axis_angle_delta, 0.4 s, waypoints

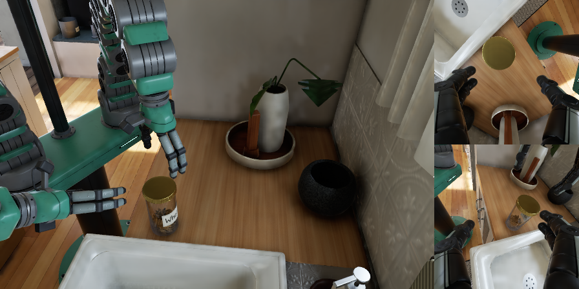R 527 -236 1086, 1 86 -51, 92 19 34, 112, tips 0 -65 146, 12 64 147, -12 64 147. L 580 -89 1121, -1 1 -100, -97 23 1, 104, tips 0 61 145, 12 -60 147, -12 -60 147. Camera 1010 -478 1600, -45 64 -62, 81 58 1

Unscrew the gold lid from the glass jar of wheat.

right position: 0.6 -0.5 -2.7; rotation: 0.59 0.39 -0.71 17.1; gripper: 11.2; thumb: 0.0 0.0 0.0; index: 0.0 0.0 0.0; middle: 0.0 0.0 0.0
left position: 1.0 -3.0 -1.0; rotation: -0.03 -0.01 -1.00 20.2; gripper: 10.4; thumb: 0.0 0.0 0.0; index: 0.0 0.0 0.0; middle: 0.0 0.0 0.0
